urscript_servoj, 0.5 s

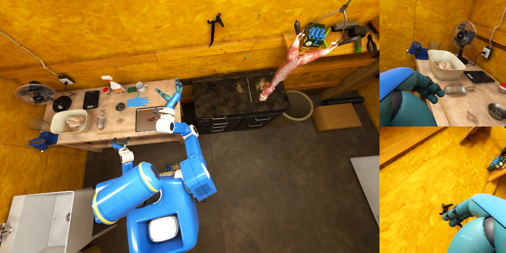R joints 53 10 -8 135 -33 -105 104, 558 -176 1591, 97 24 0, 24 -97 0, 96, tips 15 -12 123, 21 106 124, 4 106 125. L joints -10 17 -12 140 -30 -85 109, 479 295 1181, 78 -12 -62, -15 -99 0, 89, tips 15 5 124, 21 -98 125, 4 -98 126. Torso joints 857. Base. Camera 99 -228 2231, 31 -1 -95, -24 -97 -6
servoj([0.9286, 0.1821, -0.1460, 2.3494, -0.5769, -1.8304, 1.8111]) # right
rq_move(0) # right
set_thumb([0.015, -0.012, 0.123]) # right
set_index([0.021, 0.106, 0.124]) # right
set_middle([0.004, 0.106, 0.125]) # right
servoj([-0.1722, 0.3042, -0.2115, 2.4409, -0.5161, -1.4762, 1.9041]) # left
rq_move(19) # left
set_thumb([0.015, 0.005, 0.124]) # left
set_index([0.021, -0.098, 0.125]) # left
set_middle([0.004, -0.098, 0.126]) # left
set_torso([0.857])
set_base([0.000, 0.000, 0.0000])

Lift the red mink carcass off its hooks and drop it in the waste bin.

servoj([0.9298, 0.1811, -0.1490, 2.3475, -0.5793, -1.8305, 1.8122]) # right
servoj([-0.1727, 0.3052, -0.2084, 2.4400, -0.5124, -1.4744, 1.9043]) # left
set_thumb([0.015, 0.006, 0.124]) # left
set_index([0.021, -0.099, 0.125]) # left
set_middle([0.004, -0.098, 0.125]) # left
set_base([-0.057, -0.155, -0.0037])
